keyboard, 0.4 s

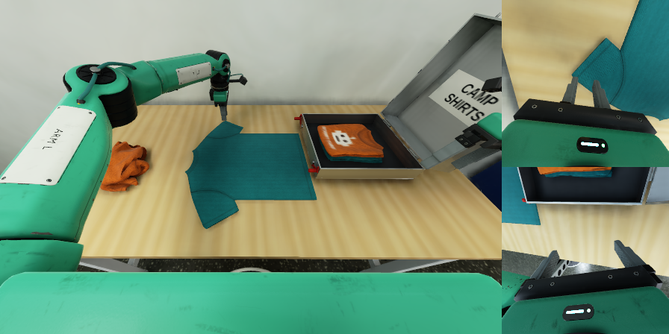R 455 295 257, -24 97 5, 95 23 19, 110. L -118 426 655, 0 100 0, 1 0 -100, 29. Base. Head 0 50. Camera 481, 0 77 64, 100 0 0

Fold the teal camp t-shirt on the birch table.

R> a32 f29 w42 i3 q12 j8
